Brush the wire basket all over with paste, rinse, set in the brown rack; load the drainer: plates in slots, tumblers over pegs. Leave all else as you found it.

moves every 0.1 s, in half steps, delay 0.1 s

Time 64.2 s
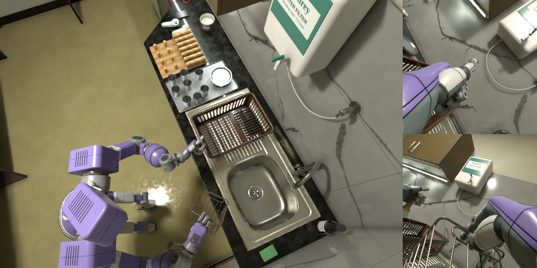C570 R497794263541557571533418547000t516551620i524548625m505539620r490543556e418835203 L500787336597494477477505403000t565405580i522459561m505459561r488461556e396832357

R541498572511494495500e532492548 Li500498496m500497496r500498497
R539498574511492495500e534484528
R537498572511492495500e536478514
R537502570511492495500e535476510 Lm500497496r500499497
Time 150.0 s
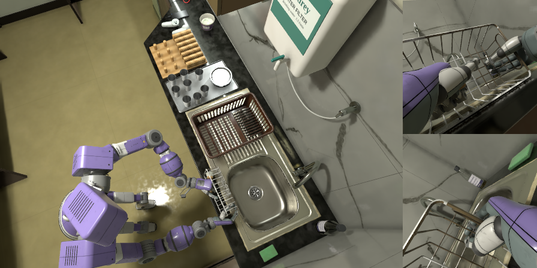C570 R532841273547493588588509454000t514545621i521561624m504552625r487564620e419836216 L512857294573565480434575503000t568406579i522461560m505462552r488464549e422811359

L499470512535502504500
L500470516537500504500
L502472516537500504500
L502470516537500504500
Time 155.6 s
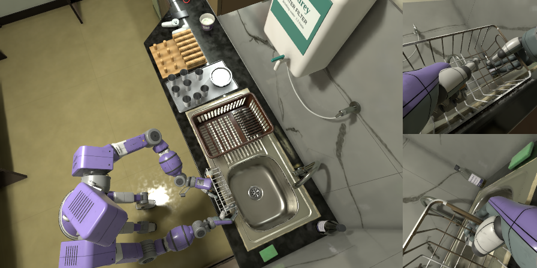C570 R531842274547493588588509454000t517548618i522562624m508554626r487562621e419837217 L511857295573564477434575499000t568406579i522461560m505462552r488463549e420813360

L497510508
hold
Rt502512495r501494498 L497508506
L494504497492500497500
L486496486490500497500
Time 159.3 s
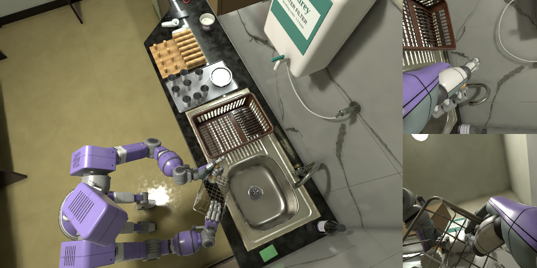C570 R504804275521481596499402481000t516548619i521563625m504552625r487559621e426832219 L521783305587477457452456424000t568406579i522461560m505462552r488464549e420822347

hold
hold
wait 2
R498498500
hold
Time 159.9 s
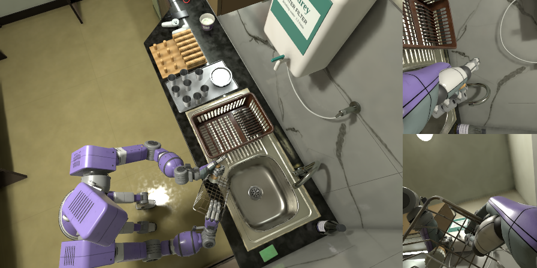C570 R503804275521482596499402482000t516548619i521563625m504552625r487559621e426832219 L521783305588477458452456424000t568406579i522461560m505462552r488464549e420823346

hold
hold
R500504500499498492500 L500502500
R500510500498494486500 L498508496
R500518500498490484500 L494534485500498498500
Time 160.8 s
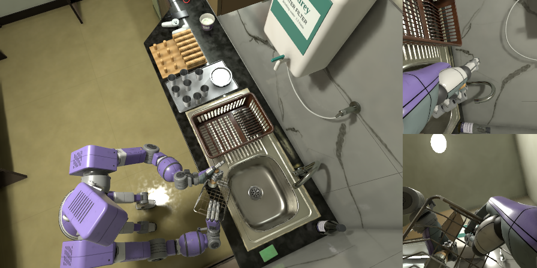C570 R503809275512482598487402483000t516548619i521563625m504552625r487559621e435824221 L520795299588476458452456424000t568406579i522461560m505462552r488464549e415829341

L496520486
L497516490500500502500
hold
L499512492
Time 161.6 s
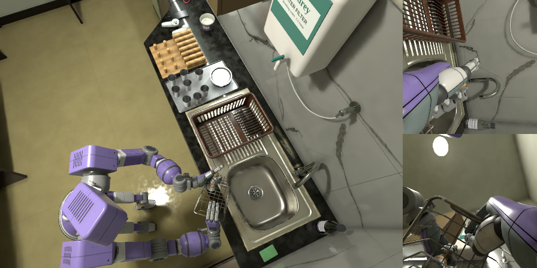C570 R502809274511482598486402483000t517548619i520563625m504553626r486559621e436823221 L518798297587478456451456425000t568406579i522461560m506462553r488464549e414830341

L491518509
L501532524
L508544535498496502500
Rt499512495m501489495 L513546539498496502500
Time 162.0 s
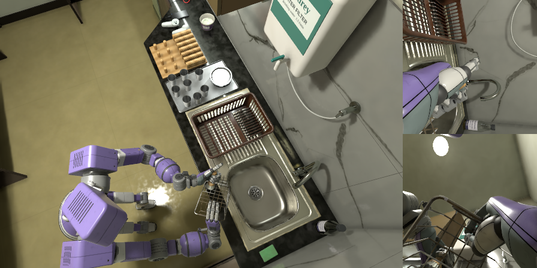C570 R502809274511482598486402484000t517548618i521562624m504553626r486559621e436823221 L518801302587477457452456425000t568406579i522461560m506462553r488464549e411831344

L513548539498496502500
L513546539
R502500504500502502500i499485494m499491495 L513548541500496502500
L513546541e486500516
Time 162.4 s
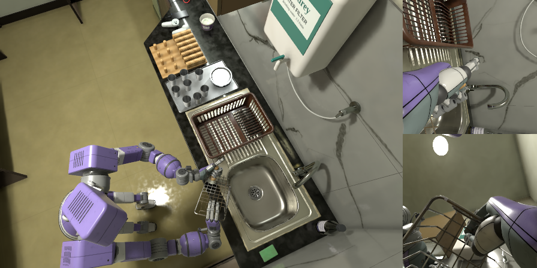C570 R502809274511482598486402484000t517548619i521562624m506554627r486559621e436823221 L521809311589479459454454424000t568406579i522461560m506462553r488464549e408831348

L513546539500496500500e488500516
Rt498512494m500489494 L513542539500496500500e489502511
R502500504 L510526533500498500500e491502507
L507506521
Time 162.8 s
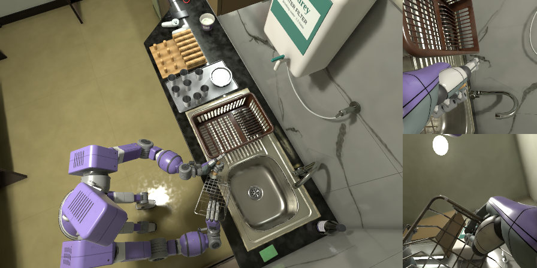C570 R503809275511482598486402484000t517548619i521563624m504553626r486559621e436823221 L524816318589481460455453424000t568406579i522461560m505462553r488464549e407830352

L497474490
L485448458500500496500
L478442438499502494500
L480448438501502494500
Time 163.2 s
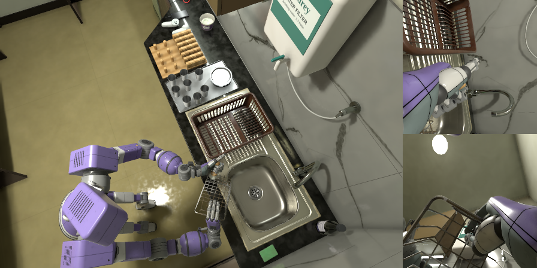C570 R503809275512482598487402484000t516548619i521563624m504553626r486559621e435824221 L521808312589478459454454424000t568406579i522461560m505462552r488464549e409830349

Rt498512495m501488494 L486474453
L493502473
L502524504
L509538523498500502500
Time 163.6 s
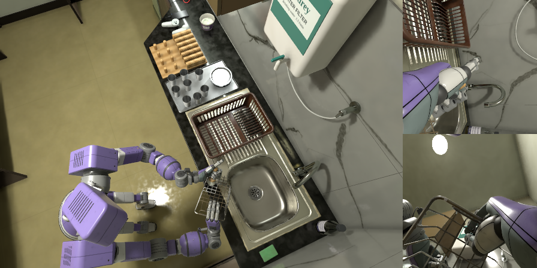C570 R503809274511482598487402484000t516548619i521562624m504553626r486560621e435824221 L520805306588477458453456424000t568406579i522461560m506462552r488464549e410830346

L512546535499498504500
L513550539
L513548539498498502500
Rt497511495m500488494 L513546541
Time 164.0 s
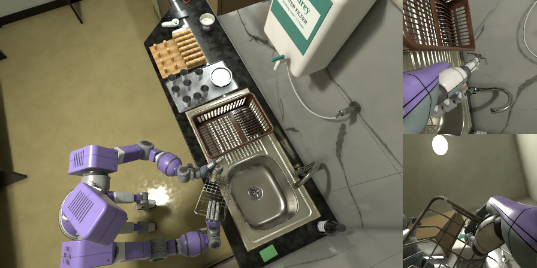C570 R502809274511482598486402484000t516548619i521563624m504553626r486560621e435823221 L522812314589480459455453424000t568406579i522461560m506462553r488464549e408830350

L510534535500496500500
L507518525
Rt497511495m502487493 L498486496500500498500
L488458467500500496500
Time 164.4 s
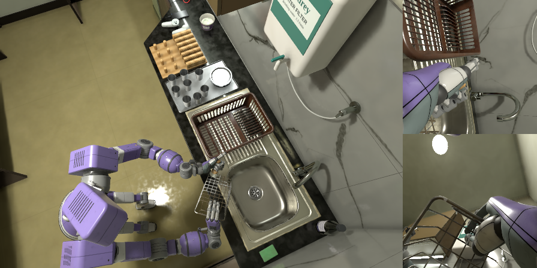C570 R503809275512482598487402484000t516548619i521563624m503553626r486560621e435824221 L524815318589480460455453424000t568406579i522461560m505462552r488464549e407830351

L484452450499500494500
L484468450e512502482
Ri499485495m501488494 L493492473e505500493
L499514494e498502498
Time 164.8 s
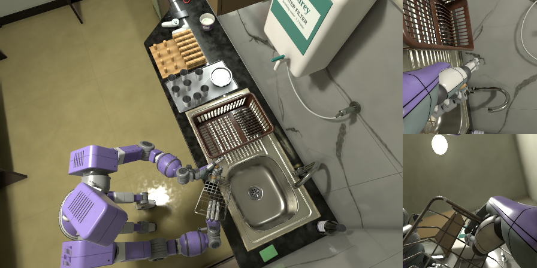C570 R503809274512482598487402484000t516548619i521563624m505553626r486560621e435824221 L521808310589478460454455424000t568406579i522461560m505462552r488464549e409830348

L506532517500500502500e490504503
Rt496511495m499490495 L512544531
L515548538498498502500
L515546538498498502500
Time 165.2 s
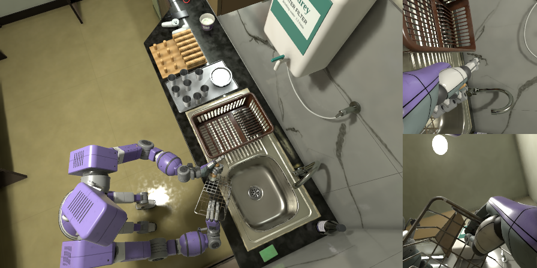C570 R503809275512482598486402484000t516548619i520563624m505554627r486560621e435823221 L523813315589480460455454424000t568406579i522461560m506462552r488464548e408830351

Rm500489493 L512524529
L512502515
L516474484
L520454449500500496500
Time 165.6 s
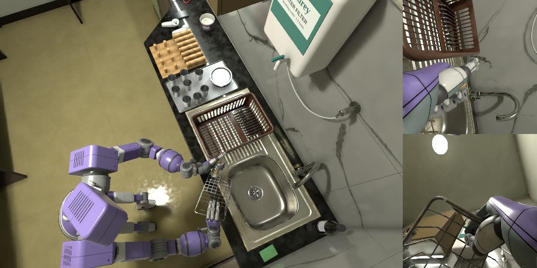C570 R503809275512482598487402484000t516548619i520563624m506554626r486560621e435824221 L526814317589480460455453424000t568406579i522461560m505462552r488464548e409829351

L522446431501502494500
L522450433
L513468458
hold
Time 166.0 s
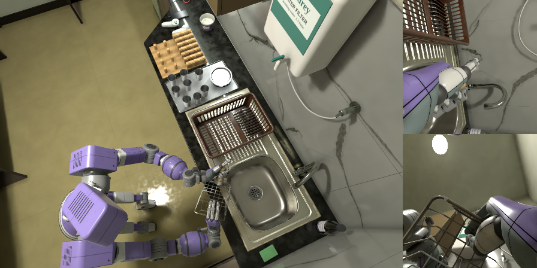C570 R503809275512482598487402484000t514548619i520563624m506554626r486559621e435824221 L530804305588478459453455424000t568406579i522461560m505462552r488464548e417827342

hold
hold
L510478471500502498500
L519460441500502496500
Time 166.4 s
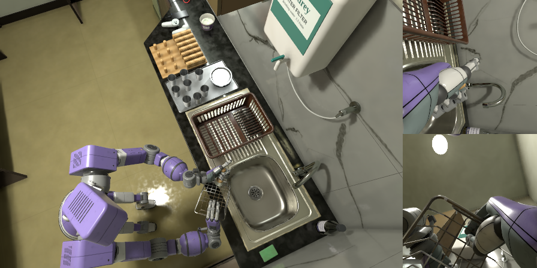C570 R503809275512482598487402484000t514548619i520563624m506554626r486559621e435824221 L530802303588477459453455424000t568406579i522461560m505462552r488464548e418827341

L516462434500502496500
L510484450
Rt500510496m499489495r501495498 L505502479
L506520501
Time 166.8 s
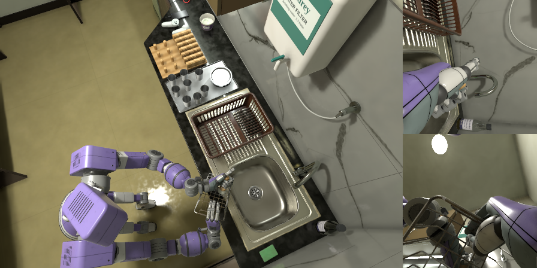C570 R503809274512482598487402484000t514548619i520563625m505553626r486559621e435824221 L533797293587476458451456425000t568406579i522461560m505462552r488464548e423825333

L509534521498498502500
Ri500484494m501488494 L512544535e490504519
L513548541500498502500
L513548541500498502500
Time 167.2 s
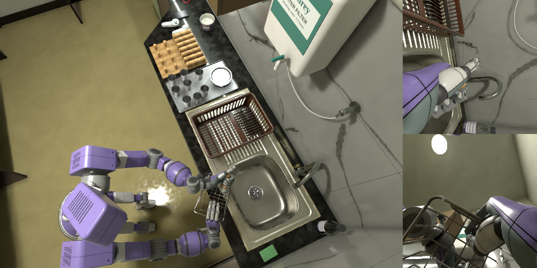C570 R503809274513482597487402483000t514548619i521563625m506553626r486558621e435824221 L535803299588478458452455424000t568406579i522461560m506462552r488464548e422824337

Rm499490495 L513548541498496502500
L513546541
L513546541500496500500
Rt501511496m500489494 L511546541500496502500
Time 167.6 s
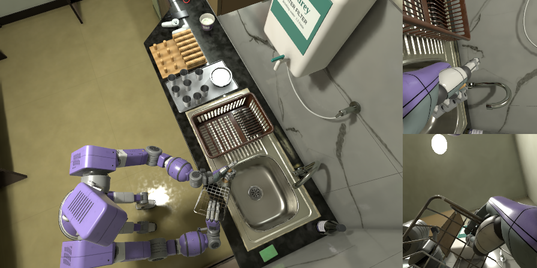C570 R503809274513482598487402483000t514548619i521563625m505553626r486558621e435824221 L538811308589479459454454424000t568406579i522461560m506462552r488464548e421825340

L511542539
L510534533
L504506514
L495472489
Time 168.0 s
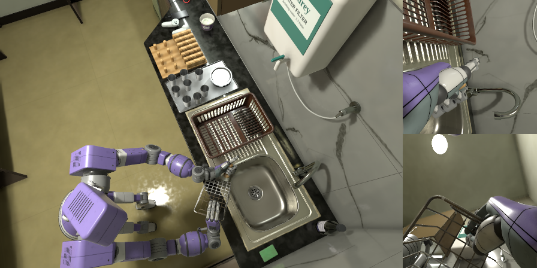C570 R503809275512482598487402484000t514548619i521563625m505554626r486559621e435824221 L540816313589481460455453424000t568406579i522461560m505462552r488464548e420825342

Rt502510495 L485448462500500496500
L481444444499502494500
L481458442
L484476452500502496500
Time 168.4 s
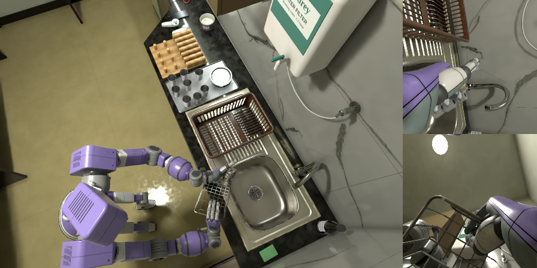C570 R503809275512482598486402484000t514548619i521563625m505553626r486558621e435824221 L537805303589478459454454424000t568406579i522461560m505462552r488464548e422825338

L493500479
L502518504500500500500
L509534521498498502500
L512544535499498504500
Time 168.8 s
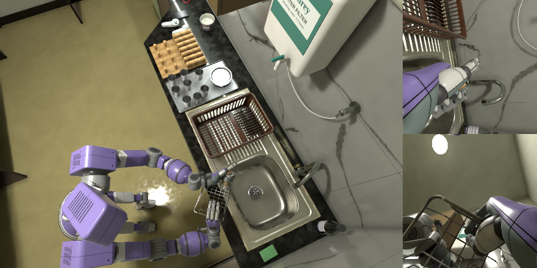C570 R503809275512482598486402484000t514548619i521563625m505553626r486558621e435824221 L536806303588478459453455424000t568406579i522461560m505462552r488464548e421825338

L513548539e492500517
L513548541500498502500
Rt503511496r501497499 L513544539500496502500
L513540537
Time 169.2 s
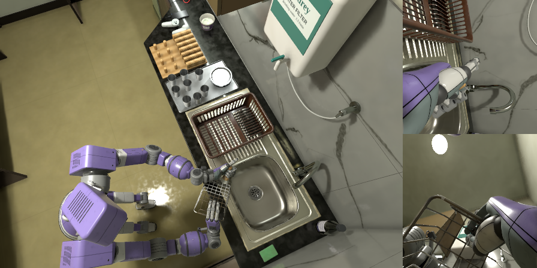C570 R503809275512482598486402484000t514548619i521563625m505553626r486558621e435824221 L539814311589480460455453424000t568406579i522461560m505462552r488464548e420825341

L506512519
L498480498500500498500
L488454469500500496500
L482448450499500494500
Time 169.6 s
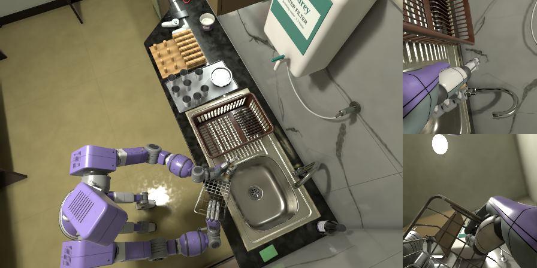C570 R503809275512482598486402484000t514548619i521563625m505553626r486559621e435823221 L539811311589480460455454424000t568406579i522461560m505462552r488464548e421824342

L484472452
Rt504511495m500488494r501496498 L492498467
L500518496
L506532519
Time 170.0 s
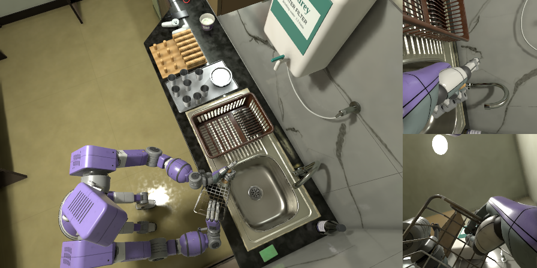C570 R503809274512482598486402484000t514548619i521563625m505553626r486558621e435823221 L537808304589478460454455424000t568406579i522461560m505462552r488464549e421825338

L512544535498500502500
L515546538499498504500
L513544537
L510538531
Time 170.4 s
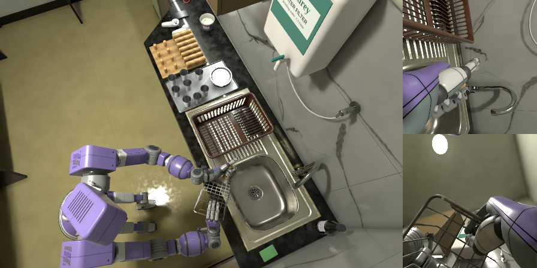C570 R503809275512482598486402484000t514548619i521563625m505553626r486558621e435824221 L540815312589480460455453424000t568406579i522461560m505462552r488464548e420825341

L504526520500498500500
hold
hold
hold
L502500500
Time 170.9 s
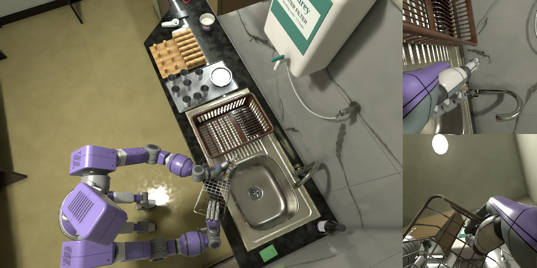C570 R503809275512482598486402484000t515548619i521563625m505553626r486558621e435824221 L540817315590481460456453423000t568406579i522461560m505462552r488464548e420825342

L502488498500500496500
L493468477499500494500
L484452454499500494500
L483462448500500496500e508500487
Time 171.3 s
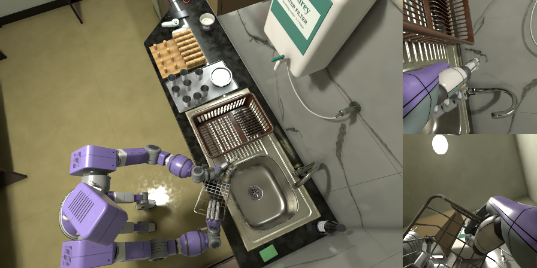C570 R503809275512482598486402484000t515548619i521563625m505553626r486558621e435823221 L539811309589479460454454424000t568406579i522461560m505462552r488464548e420825340

Rt505511495i499483494r500497499 L489486459e505502489
L496508484e497504494
L503526506e494506499
L509540523498500502500e490506503
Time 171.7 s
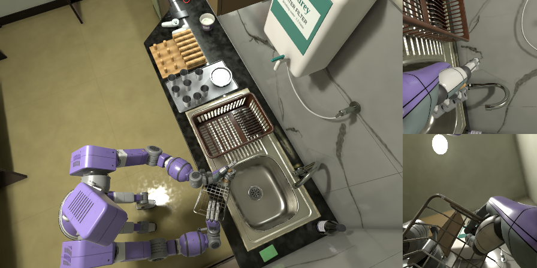C570 R503809274512482598486402484000t515548619i522563625m505553626r486558621e435824221 L538809306589478459454455424000t568406579i522461560m506462552r488464549e421825340

L510548533499498504500
L511550537
L510546535
L504516516
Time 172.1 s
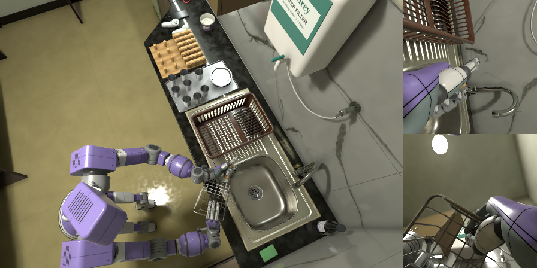C570 R503809275512482598486402484000t515548619i522563625m505553626r486558621e435824221 L540816314589480460455453424000t568406579i522461560m506462552r488464549e420825342

L497484492
L490458465500500496500
L484450450499500494500
L484472456
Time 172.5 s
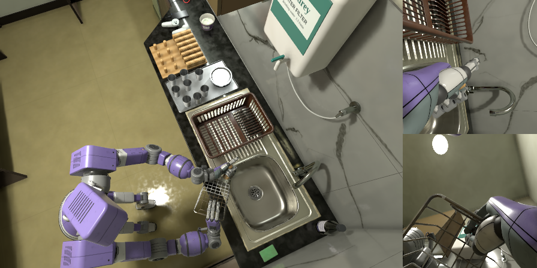C570 R503809275512482598486402484000t515548619i522563625m505553626r486558621e435824221 L538809307589478459454454424000t568406579i522461560m505462552r488464549e421825340

L491502475
L502524500
L508538519498500502500
L510548533499498504500
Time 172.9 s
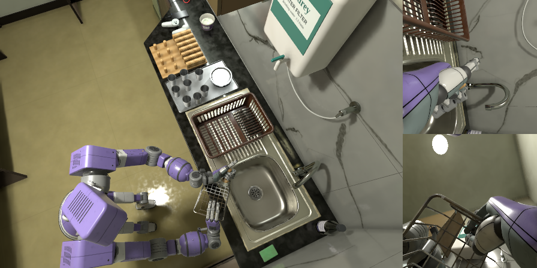C570 R503809274512482598486402484000t515548619i522563625m505553626r486558621e435824221 L538810307589478459454454424000t568406579i522461560m506462553r488464549e421825340

L511550537
L510542533500498502500
L506532530
L482506514500498498500
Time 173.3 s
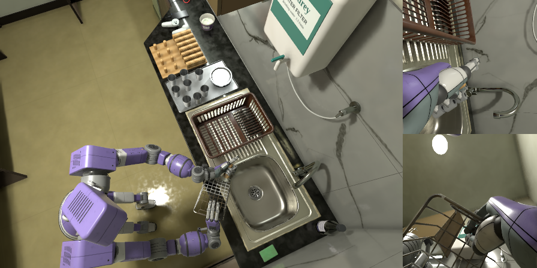C570 R503809275512482598486402484000t515548619i522563625m505553626r486558621e435824221 L540817314589481460455453424000t568406579i522461560m506462552r488464549e420825342

L454480500500498496500
L434464488499500494500e463514531
L427462483
L437474478500500496500
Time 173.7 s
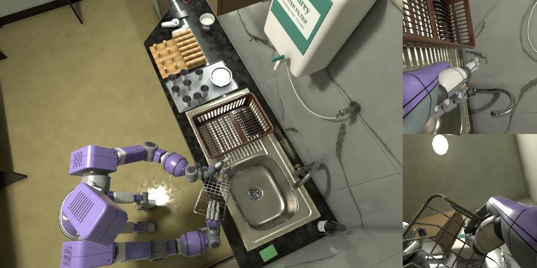C570 R503809275512482598486402484000t515548619i522563625m505553626r486558621e435824221 L528811312589478460454454424000t568406579i522461560m505462552r488464549e413828348

Rt506511495i498482493m500488493 L451488478
L475506491
L495524505
Ri499484494m498489494 L507536521500500502500
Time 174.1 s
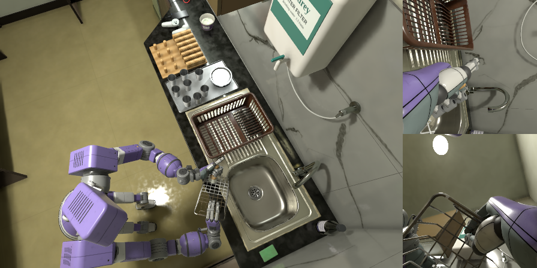C570 R502809274511482598486402484000t516548619i521563625m507554626r486558621e435823221 L521809311589477460454455424000t568406579i522461560m505462553r488464549e409830349

L510546533500500504500
L513548537500498504500
Rm501486492 L510542535
Rt505510495m502485491 L507518523
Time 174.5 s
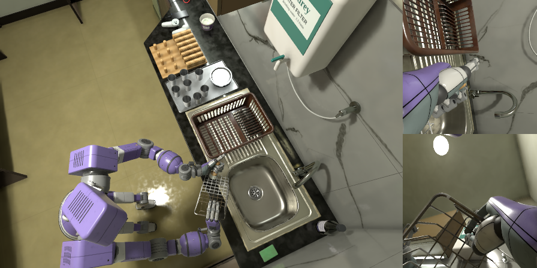C570 R502809275511482598486402484000t516549619i521563625m504553626r486559621e436823221 L524816318589480460455453424000t568406579i522461560m506462553r488464549e407829352

L501490506
L493462475499500494500
Rt505510496m503485491 L486450451
L486468449500500496500
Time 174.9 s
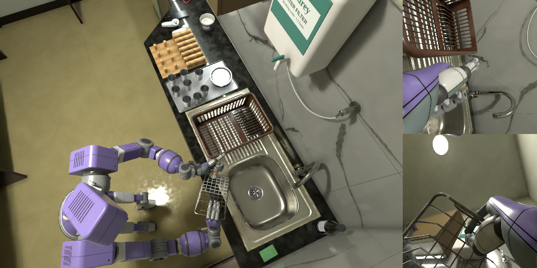C570 R503809275512482598486402484000t516548619i521562624m502552625r486558621e435823221 L522810313589478460454454424000t568406579i522461560m505462552r488464548e409829351

L490494467
Rm500489495r501497499 L497516494
Rm499490495 L506530513
L510542529499498504500
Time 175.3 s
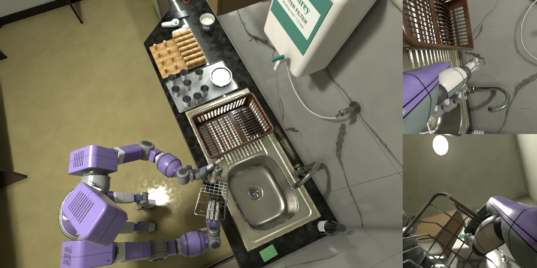C570 R502809274511482598486402484000t517548619i521562624m506553626r486558621e436823221 L521810311589478459454455424000t568406579i522461560m506462552r488464548e408830349

L513548537
L512546535
L510540531500498500500
L506528517
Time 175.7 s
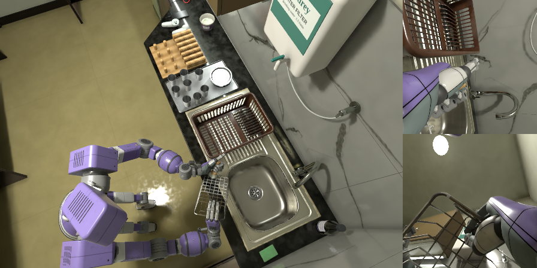C570 R503809275511482598486402484000t517548619i521562624m506554626r486558621e436823221 L524817319589481460455453424000t568406579i522461560m506462552r488464548e407829352

hold
L502512500
Rt502510496m499488494r501496498
L500508500
L500496504
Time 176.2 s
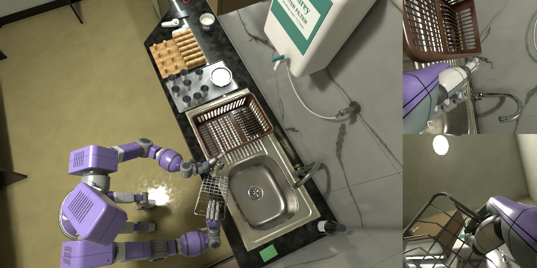C570 R503809275511482598486402484000t517548619i521562624m505553626r486558621e435823221 L524818320590481460456453424000t568406579i522461560m506462552r488464548e407829353

Rm501486492 L499482510500496498500
L503458522504492500500e512480517
R500498500 L507440527508490501500
R500492500m500488493 L515450522508490501500
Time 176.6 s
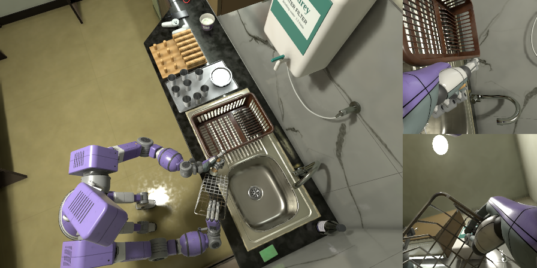C570 R503809275512482598486402484000t516548619i521563624m505553626r486558621e435823221 L525812323591482463458455421000t568406579i522461560m505462552r488464548e409826355

R500482500 L522468511508490503500
R503470496505506505500 L525480505508490503500
R505466491509512511500 L522486501508490503500
R508476485514518516500m501487492 L518490502509490505500
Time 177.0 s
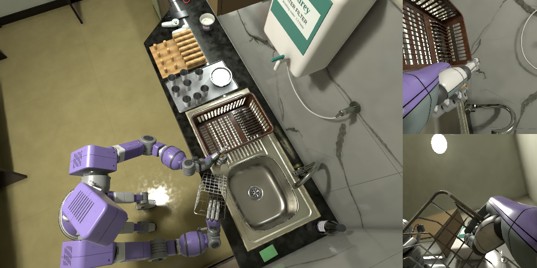C570 R504804274515481597489402483000t517548619i521563624m504553626r486557621e431827220 L529806326594486468465459416000t568406579i522461560m505462552r488464548e415823353

R512486480519522520500 L516490502507490507500
R514498480521518526500 L514490502507492509500
R516504480522512528500 L515490504507492509500
R518508482524508529500 L515490504507492507500
